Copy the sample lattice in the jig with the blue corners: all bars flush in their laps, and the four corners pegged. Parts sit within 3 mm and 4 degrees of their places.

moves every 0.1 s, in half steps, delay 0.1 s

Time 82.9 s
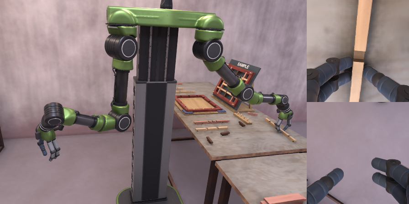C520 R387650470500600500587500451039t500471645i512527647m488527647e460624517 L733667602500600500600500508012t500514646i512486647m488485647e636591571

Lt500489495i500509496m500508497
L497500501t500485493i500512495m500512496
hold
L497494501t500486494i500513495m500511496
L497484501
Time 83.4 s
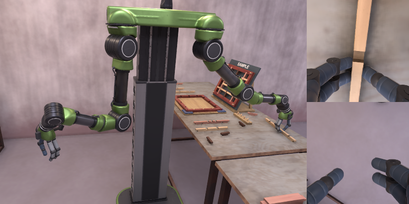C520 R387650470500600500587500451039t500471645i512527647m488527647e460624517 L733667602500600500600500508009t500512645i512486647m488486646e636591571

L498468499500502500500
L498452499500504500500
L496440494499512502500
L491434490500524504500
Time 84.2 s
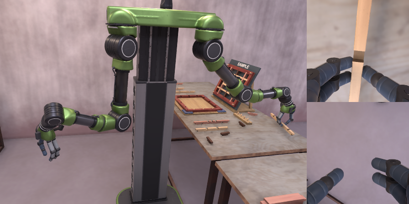C520 R387650470500600500587500451039t500471645i512527647m488527647e460624517 L730653599496600501598505483009t500512645i512486647m488486646e635593570

L481486468506572518500
L482488466508572518500
L482490464511572520500
L482490464514574519500
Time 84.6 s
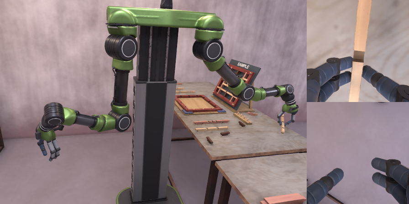C520 R387650470500600500587500451039t500471645i512527647m488527647e460624517 L727651594487599509582516445009t500512645i512486647m488486646e639589569

L482490464518574518500
L482492464519574517500
L486492462522574516500
L486494462525574513500
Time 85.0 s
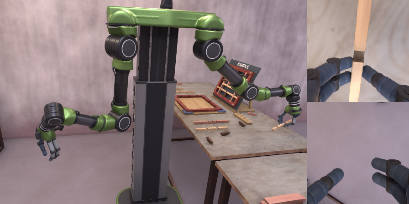C520 R387650470500600500587500451039t500471645i512527647m488527647e460624517 L725650588485595526549530418009t500512645i512487647m488486646e641588564

L488496462528576512500
L489498463528576510500
L491498464528578505500m500512495
L493498465529578503500
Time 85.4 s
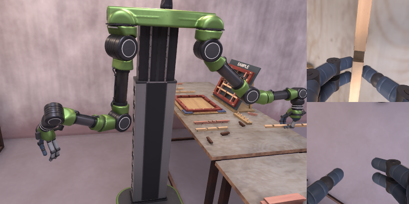C520 R387650470500600500587500451039t500471645i512527647m488527647e460624517 L723649582495589545508546411009t500512645i512487647m488486646e639593557

L492500466528578501500
L492500466529578499500
L492502468526580496500
L490502468525580493500
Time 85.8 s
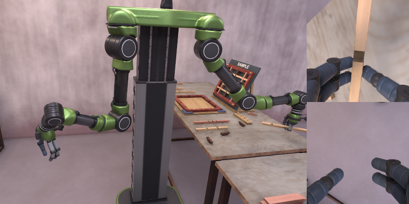C520 R387650470500600500587500451039t500471645i512527647m488527647e460624517 L723650577519580556470559425009t500512645i512487647m488486646e630602550

L487502469521580491500
L485500468518580488500
L483498469514580488500
L479498467509578489500
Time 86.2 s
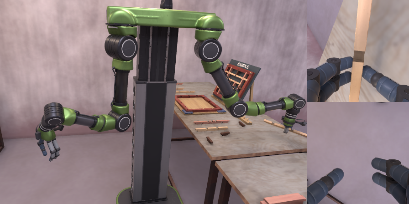C520 R387650470500600500587500451039t500471645i512527647m488527647e460624517 L722650571549572549445569454009t500512645i512487647m488486646e618611548

L474498468506576490500
L473500467504576491500
L469500465503576493500
L468500463500574494500
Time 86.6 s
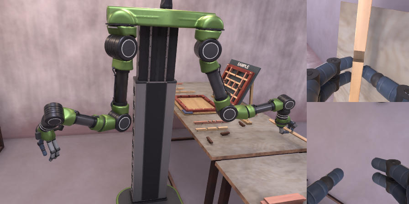C520 R387650470500600500587500451039t500471645i512527647m488527647e460624517 L719650564570567524435574484009t500512645i512487647m488486646e606617548

L464500461499572497500
L463500459497568501500
L459500457498566504500
L459500453500562506500
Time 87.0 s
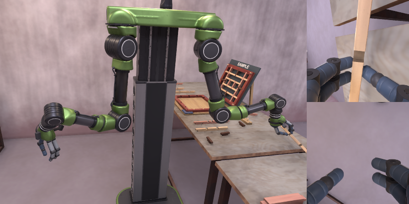C520 R387650470500600500587500451039t500471645i512527647m488527647e460624517 L713650557575566494435575512009t500512645i512487647m488486646e599619549

L457500452502560512500
L457498452505558515500
L456498454508560516500
L454496455511564515500
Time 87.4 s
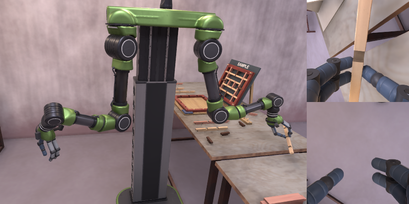C520 R387650470500600500587500451039t500471645i512527647m488527647e460624517 L706650548564571470438570535009t500512645i512487647m488486646e599619549

L452494458514568514500
L450494464516572513500
L448494470519574512500
L445494475521576511500
